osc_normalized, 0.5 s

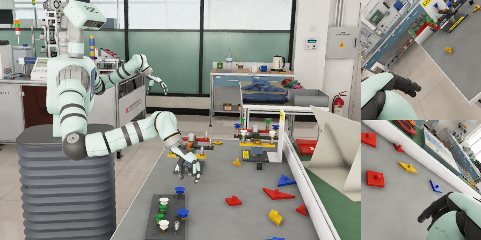R 438 -524 908, 1 1 -100, 72 -70 0, 28, tips 13 12 105, 13 67 105, 5 37 62. L 400 411 1038, 0 0 -100, -98 17 0, 81, tips 13 10 103, 18 -89 104, 3 -90 105. Base. Camera 252 -1683 1382, 13 96 -23, 99 -13 1

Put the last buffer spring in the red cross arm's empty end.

[-0.255, -0.668, -0.171, -0.009, 0.010, -0.221, 0.31, 0.000, 0.000, 0.000, 0.000, 0.000, 0.000, 0.000, 0.000, 0.000, 0.000, -0.002, 0.001, 0.000, 0.000, 0.000, -1.00, 0.000, 0.000, 0.000, 0.000, 0.000, 0.000, 0.000, 0.000, 0.000, 0.000, 0.000, 0.000]
